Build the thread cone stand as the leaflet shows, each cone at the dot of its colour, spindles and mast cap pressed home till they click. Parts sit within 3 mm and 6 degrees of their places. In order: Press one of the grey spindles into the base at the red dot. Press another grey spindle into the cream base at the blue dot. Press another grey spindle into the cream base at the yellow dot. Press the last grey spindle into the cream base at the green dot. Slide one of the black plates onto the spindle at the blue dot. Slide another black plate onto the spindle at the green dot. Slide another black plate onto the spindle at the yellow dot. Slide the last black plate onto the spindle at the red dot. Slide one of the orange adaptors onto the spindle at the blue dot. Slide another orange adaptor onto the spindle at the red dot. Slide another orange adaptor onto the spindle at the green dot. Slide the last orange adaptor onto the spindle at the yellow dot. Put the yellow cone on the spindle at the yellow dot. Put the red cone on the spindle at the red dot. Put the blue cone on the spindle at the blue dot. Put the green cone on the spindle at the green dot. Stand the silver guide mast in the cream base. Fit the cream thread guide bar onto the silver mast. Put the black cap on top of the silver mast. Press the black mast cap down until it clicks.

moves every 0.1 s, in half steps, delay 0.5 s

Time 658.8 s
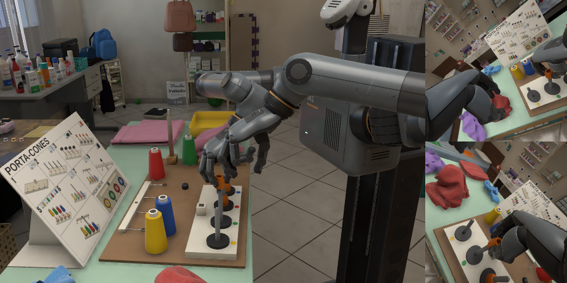C522 R499617471498600500406498467017t517530623i525562625m506564624r486543557e493578564 L513590432500600500600500507034t517479624i526428624m506427625r487460566e616554394

R500534500
R500544502
R500556502
R500562500
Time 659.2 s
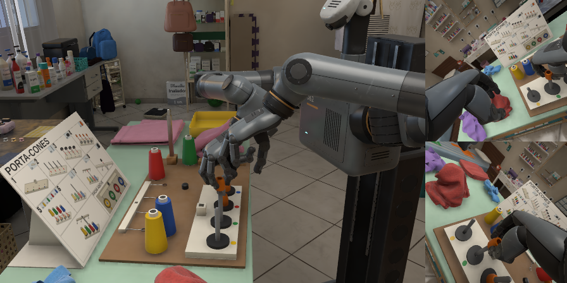C522 R499619471497600501406498467017t517530623i525562625m506564624r486543557e493578563 L513590432500600500600500507034t517479624i526428624m506427625r487460566e616554394

R500564500
R500554500
R502542502
R502526500
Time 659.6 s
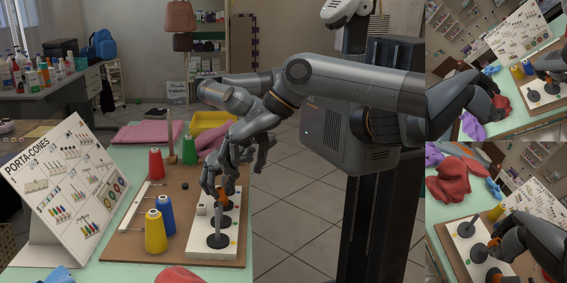C522 R499629471497600501406498467017t517530623i525562625m506564624r486543557e493582563 L513590432500600500600500507034t517479624i526428624m506427625r487460566e616554394

R500516500
R500508500
hold
hold
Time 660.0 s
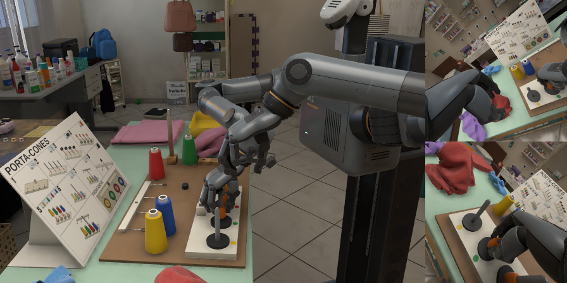C522 R499640471497600501406498467017t517530623i525562625m506564624r486543557e493586563 L513590432500600500600500507034t517479624i526428624m506427625r487460566e616554394

R500502502t501509498i500495499m500496499 L512486504
R500500502t501500500i500499500m500499500 L525470508
Rt500499500i500501500m500501500 L536456514
Rt500499500i500502500m500502500 L546446517
Rt500499500i500502500m500502500 L548442517
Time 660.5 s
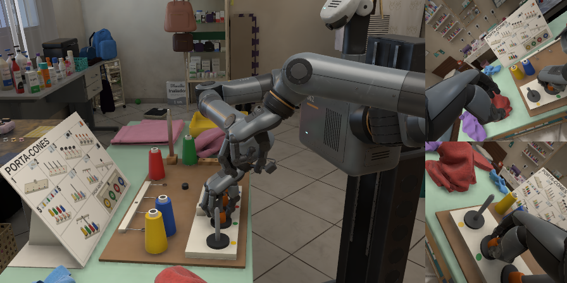C522 R499643471497600500406497467017t517530623i525562625m506564624r486543557e494588563 L513590432500600500600500507034t517479624i526428624m506427625r487460566e616554394

R500496500t500498500i500503500m500503500 L546446517
R500474500t500491500i501510500m500508500r500499504 L538462514
R498448502500502500500t500493500m500507500r500499505 L527476508
R489426517500506500500m500504500r500499505 L516490504
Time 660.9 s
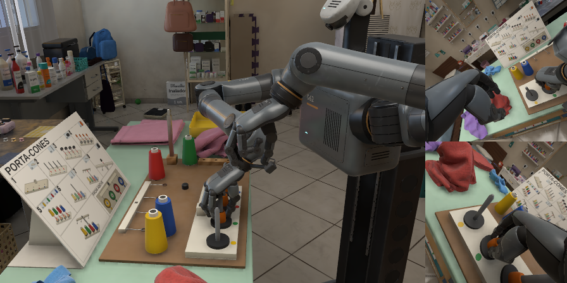C522 R499643471497600501406497467019t517528624i525562625m506565624r486543557e493588563 L518585433500600500600500507034t517479624i526428624m506427625r487460566e620553395

R476416537500508500500r500499505 L506500503502498500500
R462430563500512500500r500499504e502472565 L502502502
R451452582500514500500r500499504 Le495506495
R443474593500514500500
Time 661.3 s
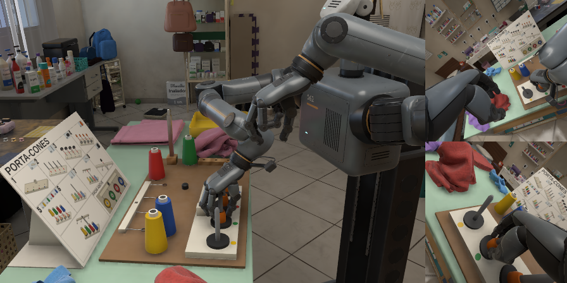C522 R499641471497600501406498467027t517525624i525567625m506570624r486543558e493587563 L527574437500600500600500507034t517479624i526428624m506427625r487460566e627552398

R443484595500514500500
R443488595502516498500
R443488595502518498500
R443488595500518500500
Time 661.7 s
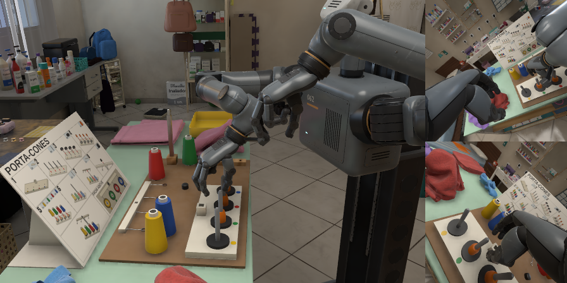C522 R493623481497600500404497474037t517520623i526574625m506574624r487541565e494578577 L530573437500600501600500508034t517479624i526428624m506427625r487460566e628553399

R443488597500518500500
R443488597500518500500
R443490595500518500500
R441488592500518500500
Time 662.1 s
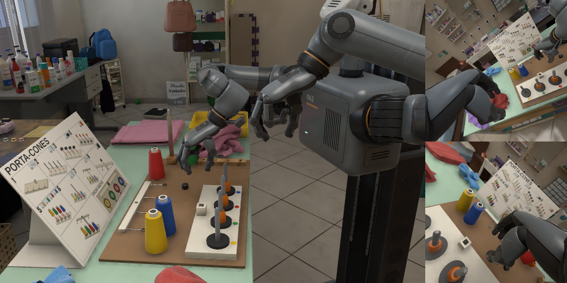C522 R480619502498600501401498485037t517520623i526574625m506574624r487540567e501574597 L529573437500600501600500507034t517479624i526428624m506427625r487460566e628553398

R441488594500518500500
R441490596500516500500
R443492595500514502500
R443500595500514502500
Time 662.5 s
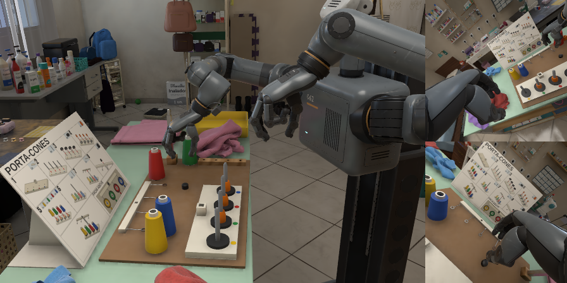C522 R468617523498600500400498498037t517520623i526574625m506574624r487540567e513570613 L529573437500600501600500507034t517479624i526428624m506427625r487460566e628553398

R446516591500514500500
R457544572500514500500
R470570550500510500500
R484590526502506500500
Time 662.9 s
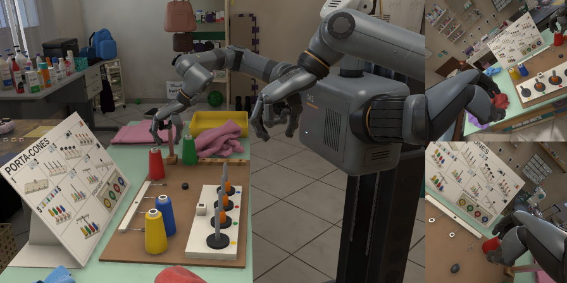C522 R455614544498600500401498511037t517520623i526574625m506574624r487540567e523565622 L529573437500600501600500507034t517479624i526428624m506427625r487460566e628553398

R495598507
R500582498
R502558498
R502532500
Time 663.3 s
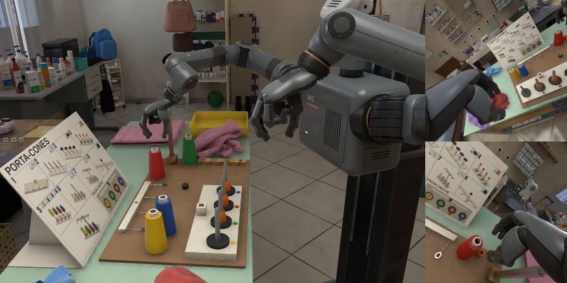C522 R445621562498600500402498521038t517520623i526574625m506574624r487540567e528565625 L529573437500600501600500507034t517479624i526428624m506427625r487460566e628553398

R500514500
L500500500
hold
hold
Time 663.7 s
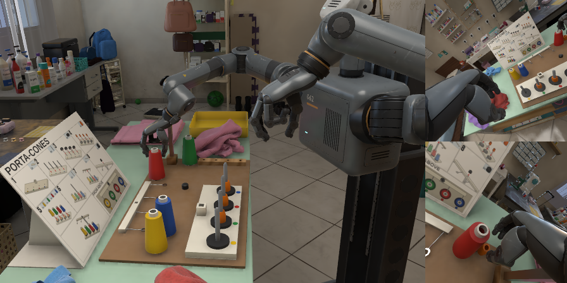C522 R443638564498600501403498522038t517520623i526574625m506574624r487540567e525570624 L529573437500600501600500507034t517479624i526428624m506427625r487460566e628553398

hold
R500508500t500505500i499494500m500495500
R500516500
R500522500t500505500i499494500m500495500
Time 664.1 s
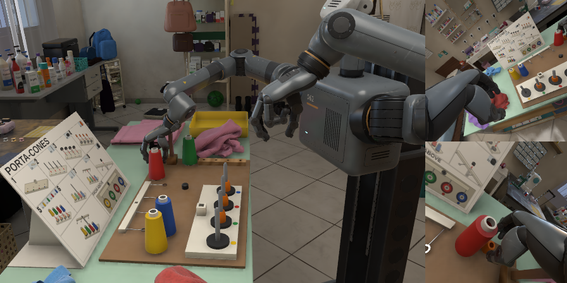C522 R443642564498600501403498523038t517520623i526574625m506574624r487540567e525571624 L529573437500600500600500507034t517479624i526428624m506427625r487460566e628553398

R500524500t500504500i499494500m500495500
R500522500t500504500i499494500m500495500
R500516500t500504500i499494500m500495500
R502510500t500501500m500495500
Rt500503499i500497499m500499499
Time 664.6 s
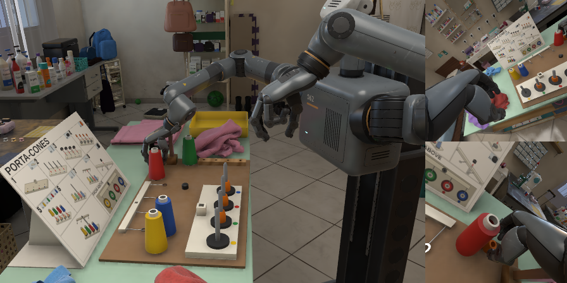C522 R443645564498600501403498523029t517524623i525569625m506570624r487540567e524572624 L529573437500600501600500507034t517479624i526428624m506427625r487460566e628553398

Rt501510497i500495498m500497498r500500498
Rt502517495i499493497m500494497r500500497
Rt502518495i499491497m500492497r500500497
Rr500500497
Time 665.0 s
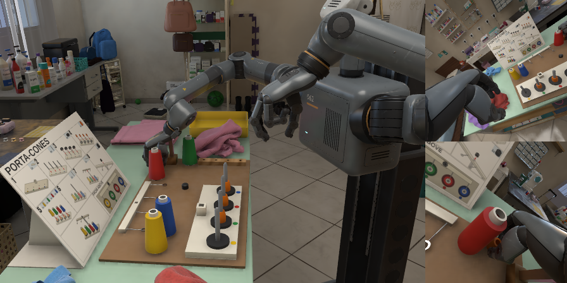C522 R443649564498600501403497523020t517527624i525562625m506564625r487540567e523574623 L529573437500600501600500507034t517479624i526428624m506427625r487460566e628553398

Rr500500497
Rr500500497
Rr500500497
hold
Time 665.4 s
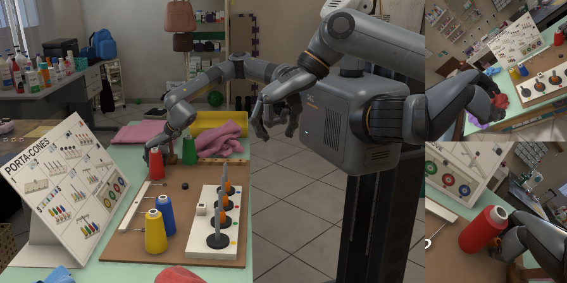C522 R443649564498600501403498523017t517529623i525561624m506564624r487541564e523574623 L529573437500600501600500507034t517479624i526428624m506427625r487460566e628553398

Rr500501497
hold
R500496500
R500474500r500501499
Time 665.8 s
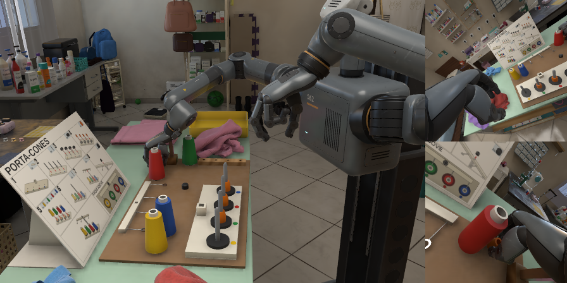C522 R443649564498600501403497523017t517529623i525561624m506564624r487541560e523574623 L529573437500600501600500507034t517479624i526428624m506427625r487460566e628553398

R498448500
R500422498
R500404498
R503398496500496500500
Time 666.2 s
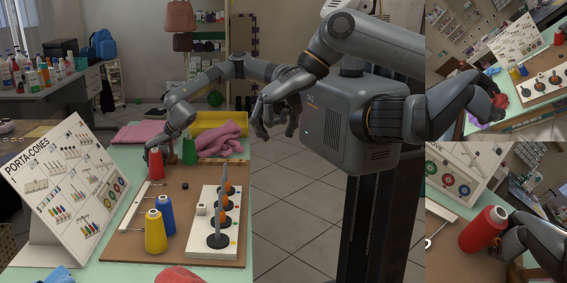C522 R443649564498600501403498523017t517529623i525561625m506564624r487542558e523574623 L529573437500600501600500507034t517479624i526428624m506427625r487460566e628553398

R503396490500492500500
R515412470500488500500
R527430445500482500500
R536456423500476500500
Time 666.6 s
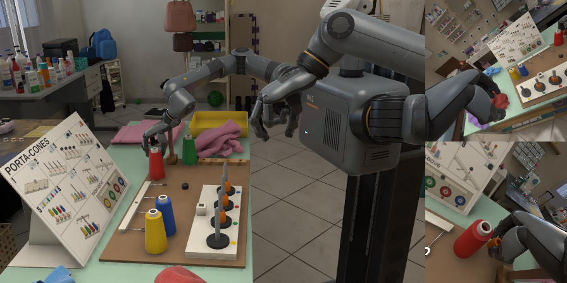C522 R443636564498600501403497523017t517529623i525561625m506564624r486542557e525570624 L529573437500600501600500507034t517479624i526428624m506427625r487460566e628553398

R542476409500474500500e472504482
R543490405500472500500e467508479
R545498406500470498500e461514474
R545502404500468498500
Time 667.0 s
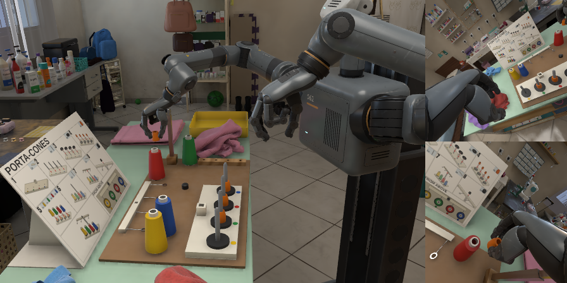C522 R447614557497600501401497513017t517529623i525561625m506564624r486542557e528564624 L529573437500600500600500507034t517479624i526428624m506427625r487460566e628553398

R545502404498466500500
R545500406498466500500
R545500404500466500500
R545500404500466500500
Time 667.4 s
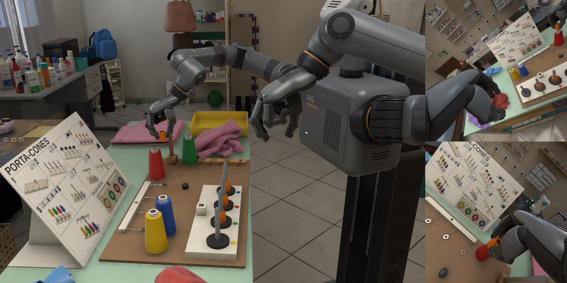C522 R455611540497600501400497495017t517529623i525561625m506564624r486542557e523565621 L529573437500600501600500507034t517479624i526428624m506427625r487460566e628553398

R547500404500466500500
R545502406498466500500
R545502406498464500500
R545500406500466500500
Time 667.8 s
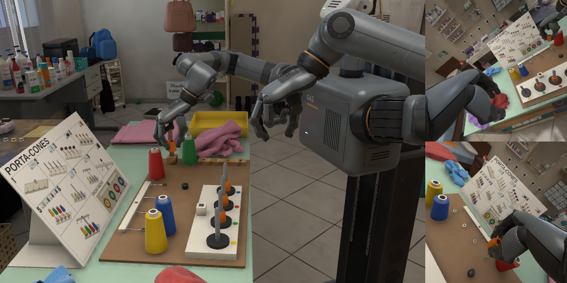C522 R465611518498600500405498470017t517529623i525561625m506564624r486542557e513569614 L529573437500600500600500507034t517479624i526428624m506427625r487460566e628553398

R545500406500468500500
R545500404498468500500
R545500404498470500500
R547500404500472500500
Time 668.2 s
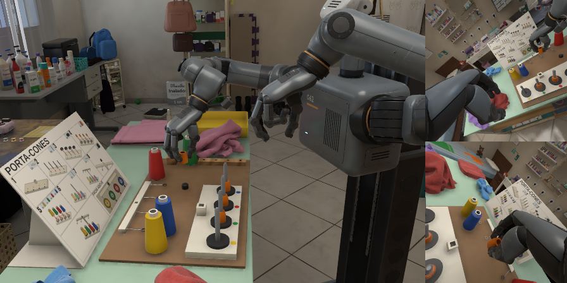C522 R474612497498600499416498447017t517529623i525561625m506564624r486542557e503574601 L529573437500600500600500508034t517479624i526428624m506427625r487460566e628553398

R547500406500474502500
R542506411498478502500
R536510423498482500500
R524518449498488500500
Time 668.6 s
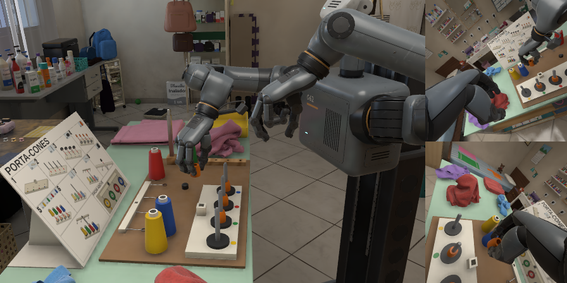C522 R484612476498600499431498428017t517529623i525561625m506564624r486542557e496576585 L529573437500600500600500508034t517479624i526428624m506427625r487460566e628553398

R512524475
R505520493
R502510500
hold
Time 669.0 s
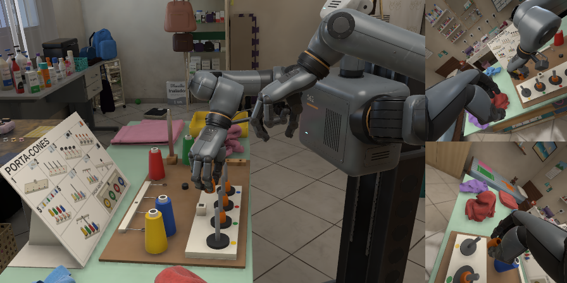C522 R494613454498600499447498415017t517529623i525561625m506564624r486542557e493578562 L529573437500600500600500508034t517479624i526428624m506427625r487460566e628553398

hold
hold
R500502500
R502506498502500500500
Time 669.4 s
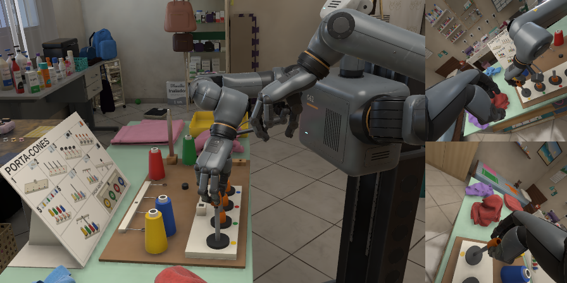C522 R496617450498600499449498414017t517529623i525561625m506564624r486542557e493579559 L529573437500600500600500507034t517479624i526428624m506427625r487460566e628553398

R502512498
R502516498
R502524498
R500532500
R500544500
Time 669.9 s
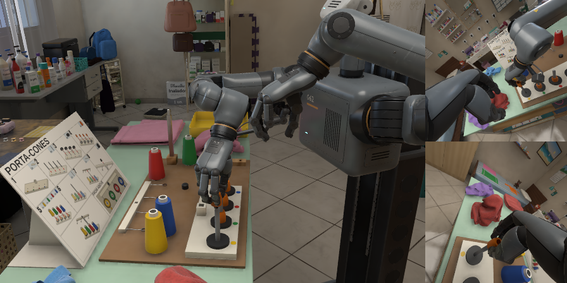C522 R496617450498600499449498414017t517529623i525561625m506564624r486542557e493580560 L529573437500600501600500507034t517479624i526428624m506427625r487460566e628553398

R500556500
R500564502
R500562502
R502554500
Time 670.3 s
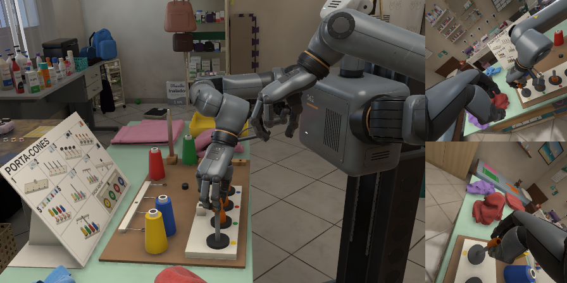C522 R497622450498600500449498414017t517529623i525561625m506564624r486542557e493581559 L529573437500600501600500507034t517479624i526428624m506427625r487460566e628553398

R500540500
R500528500
R500516500
R500506500
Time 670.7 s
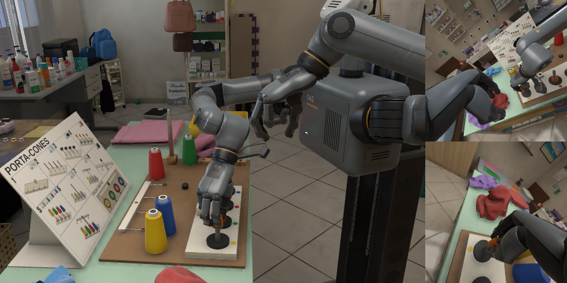C522 R496636450498600500449498414017t517529623i525561625m506564624r486542557e494587559 L529573437500600501600500507034t517479624i526428624m506427625r487460566e628553398

hold
hold
Rt501509498i500495499m500496499
Rt501500500i500499500m500499500
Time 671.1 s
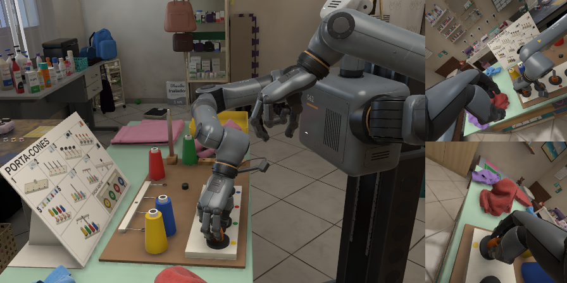C522 R496643450498600500449498414017t517529623i525561625m506564624r486542557e494590559 L529573437500600501600500507034t517479624i526428624m506427625r487460566e628553398

Rt500499500i500501500m500501500
R500500500t500499500i500502500m500502500
Rt500499500i500502500m500503500
R500496500t500498500i500503500m500503500
R496476501500504500500t500492500i501511500m500508500r500499504
R486452502500510500500t500486500i501516500m500513500r500499505
R464436501500518500500t500485500i502516500m500514500r500499505
R439432501500526498500t500491500r500499505
R419438504498532498500r500499505
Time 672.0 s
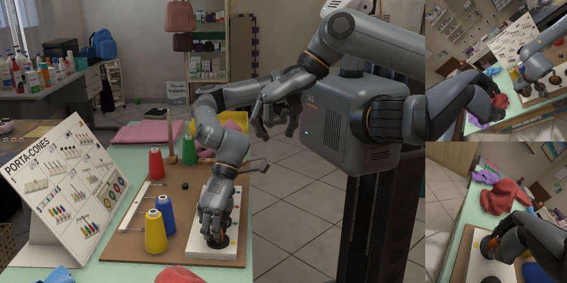C522 R496643450498600500449498414022t517526623i525564625m506566624r486542557e494590559 L529573437500600501600500507034t517479624i526428624m506427625r487460566e628553398

R406450506498534500500
R398460507500534502500
R400466505500532500500
R413476503500526500500
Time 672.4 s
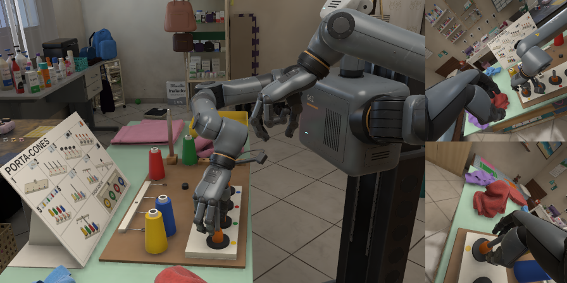C522 R493634450498600500442498418048t517514623i526579625m506579624r487541562e493586559 L529573437500600501600500507034t517479624i526428624m506427625r487460566e628553398

R429488503500518502500
R457504502500510502500
R479518503
R494518501
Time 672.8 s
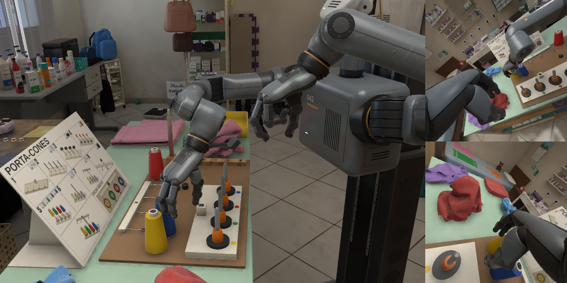C522 R473622452499600499424498435056t517510623i527583625m506583624r487540566e493579557 L529573437500600500600500507034t517479624i526428624m506427625r487460566e628553398

R498510500
hold
hold
hold
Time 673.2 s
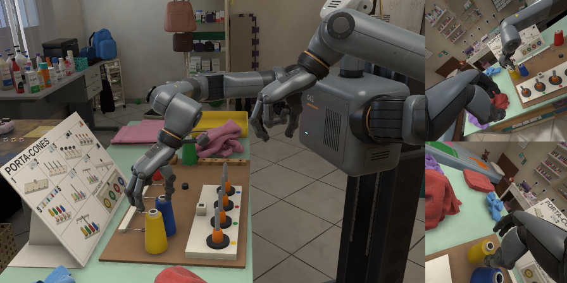C522 R458620452499600499415499447056t517510623i527583625m506583624r487540566e494578554 L529573437500600500600500507034t517479624i526428624m506427625r487460566e628553398

R502512500t500507500i500495500m500495500e499512504
R502526500e499518504
R502536500i500495500m500495500e500520502 Le502496502
R500538500t500504500i500495500m500495500
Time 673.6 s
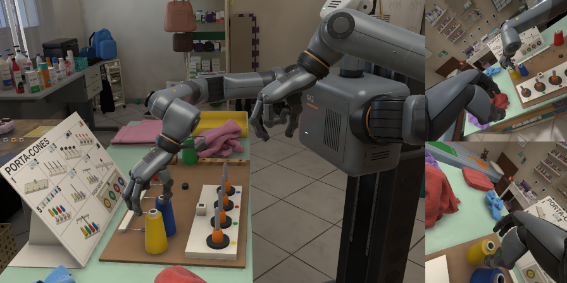C522 R457622452498600499415498447056t517510623i527583625m506583624r487540566e494578554 L529573437500600501600500507034t517479624i526428624m506427625r487460566e628553398

R500534500t500503500i499495500m500495500
R500528500t500503500i499494500m500495500
R500512500t500503500i499494500m500495500
Rt500499500i500499500m500495500
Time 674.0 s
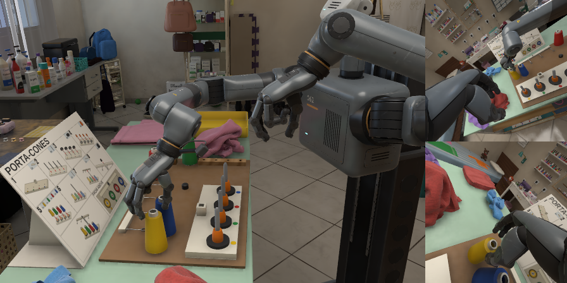C522 R457627452498600499415498447046t517516623i526578625m506578624r487540566e494582554 L529573437500600501600500507034t517479624i526428624m506427625r487460566e628553398

Rt500503500i500497500m500499500
Rt501512498i500494498m500497498r500500498
Rt502520496i499491498m500494498r500500497
Rt502520496i499490498m500492498r500500497
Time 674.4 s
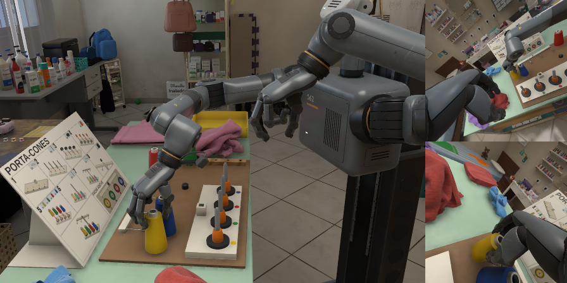C522 R457632452498600499415498447038t517518624i526573625m506573624r487540566e494584554 L529573437500600501600500508034t517479624i526428624m506427625r487460566e628553398

Rt502520496i499489498m500491498r500500497
Rr500500497
Rr500500497
Rr500500497
hold
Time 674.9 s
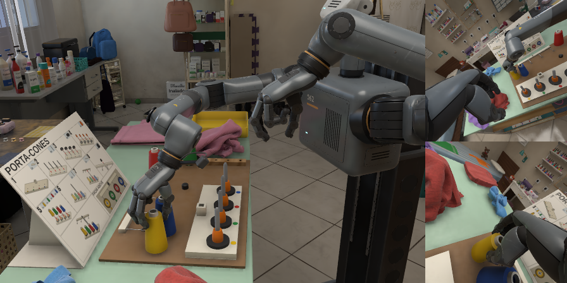C522 R457632452498600499415498447035t517520623i526572625m506572624r487540565e494584554 L529573437500600501600500507034t517479624i526428624m506427625r487460566e628553398

Rr500501498
R500498500
R500478500
R500452500r500501498
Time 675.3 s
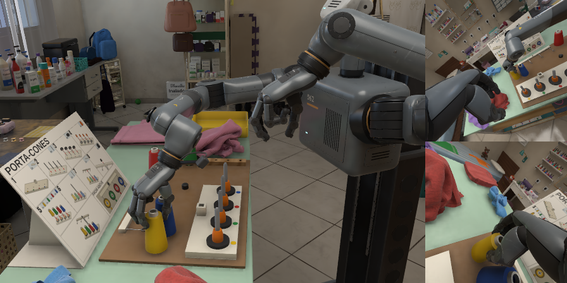C522 R457632452498600499415498447035t517520623i526572625m506571624r487540561e494584554 L529573437500600501600500507034t517479624i526428624m506427625r487460566e628553398

R512424500498492500500
R529412498498482500500
R549414499500476500500
R567424498502472500500
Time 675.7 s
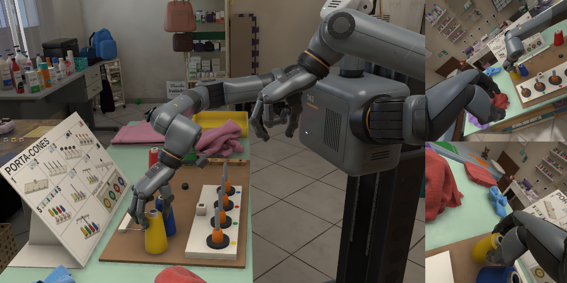C522 R457631452498600500415498447035t517520623i526572625m506571624r487541558e494583554 L529573437500600501600500507034t517479624i526428624m506427625r487460566e628553398

R581436496500470500500
R590446495500468500500
R592454496500468500500e500496500
R589458497500472498500e501494496
